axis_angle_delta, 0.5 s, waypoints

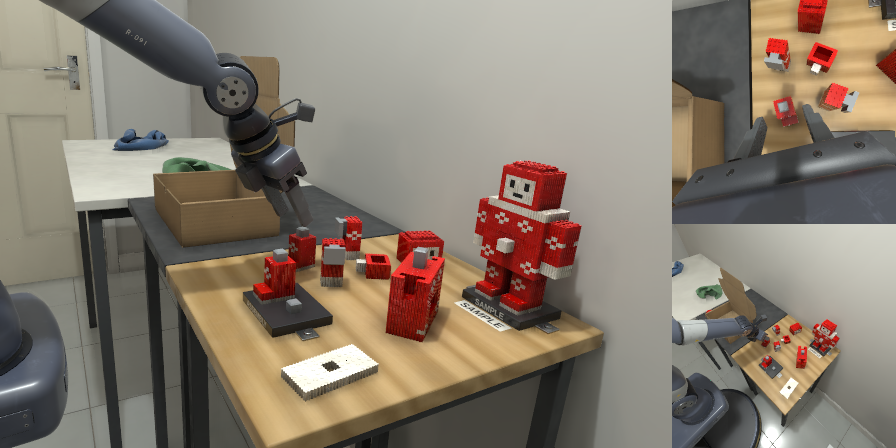R 509 -27 98, 50 6 -86, 13 -99 0, 54. Base. Camera 132 -676 321, 55 78 -30, 82 -56 6

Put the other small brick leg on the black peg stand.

position: 2.2 0.3 -5.1; rotation: 0.31 0.84 -0.44 0.1
base: 0.0 0.0 0.0
